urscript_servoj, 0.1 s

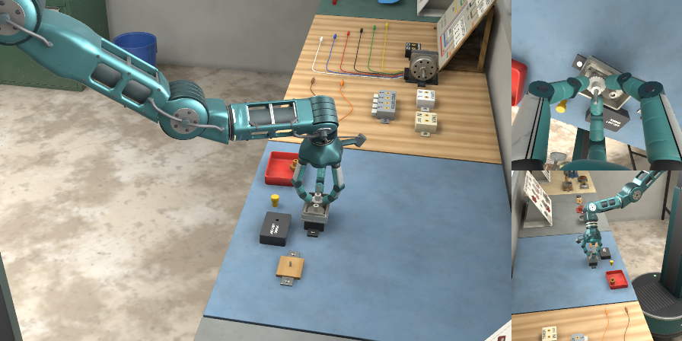R joints -3 46 44 38 -76 106, 632 92 64, 0 0 -100, -32 -95 0, 26, tips 0 -20 152, 18 11 152, -19 11 152. Torso joints 711. Camera 335 -1121 921, 11 83 -54, 99 -13 0
servoj([-0.0472, 0.7951, 0.7692, 0.6668, -1.3277, 1.8576])
rq_move(211)
set_thumb([0.000, -0.020, 0.152])
set_index([0.018, 0.011, 0.152])
set_middle([-0.019, 0.011, 0.152])
set_torso([0.711])

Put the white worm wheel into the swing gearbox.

servoj([-0.0462, 0.7792, 0.8581, 0.6575, -1.3856, 1.9023])
rq_move(177)
set_thumb([0.000, -0.035, 0.152])
set_index([0.028, 0.016, 0.152])
set_middle([-0.028, 0.016, 0.152])
